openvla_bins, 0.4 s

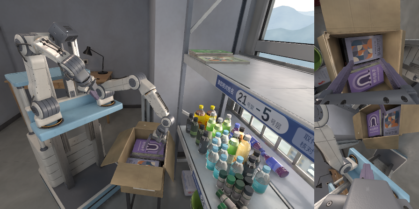R -318 -37 822, 3 48 88, -30 84 -45, 0. L -35 291 1005, -40 81 43, -91 -41 -6, 80. Camera 1458, 2 -90 -43

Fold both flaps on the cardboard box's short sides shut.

128 136 129 128 131 130 0 128 126 134 124 128 128 126
